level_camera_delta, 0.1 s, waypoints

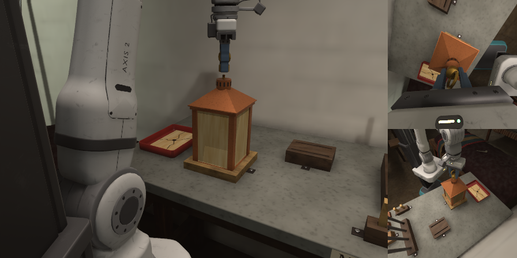R 80 119 777, 0 100 0, -2 0 -100, 29. Camera 1137, 0 36 93, 100 1 0

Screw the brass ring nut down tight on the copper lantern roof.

R500516500500500500471
